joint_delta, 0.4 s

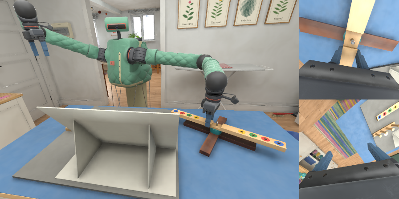R joints 117 25 -94 92 -65 97 -112, 737 3 396, 0 0 -100, 0 100 0, 110. L joints 118 100 -117 88 86 -91 -109, 511 903 60, 0 0 -100, 99 -16 0, 40. Torso joints 594. Base. Camera 1134 937 449, -78 -46 -41, -49 87 -4

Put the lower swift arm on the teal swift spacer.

L500501499498504503493520 B500500500
